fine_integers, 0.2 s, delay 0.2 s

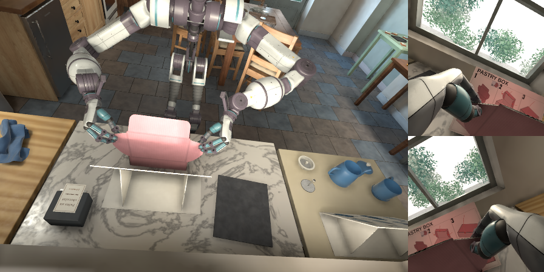R 776 -285 220, 31 76 -57, 92 -38 -1, 3, tips 22 43 154, 30 65 155, 6 68 156. L 779 82 225, 31 -77 -56, -93 -38 0, 2, tips 21 -44 154, 29 -65 155, 6 -69 155. Base. Camera 1331 -30 917, -65 13 -75, 0 99 17
77621,-28461,21970,-19941,-13291,-10442,265,2160,4322,15352,2957,6489,15491,573,6766,15562,77863,8203,22494,19813,-13362,10553,211,2126,-4411,15373,2939,-6468,15478,586,-6855,15546,0,0,0

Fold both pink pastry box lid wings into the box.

77634,-28436,21934,-19944,-13281,-10437,0,2470,6927,14368,2860,4974,14798,675,5878,15054,77871,8175,22462,19832,-13348,10568,44,2440,-6972,14360,2848,-4881,14727,684,-6063,14977,-8,0,1
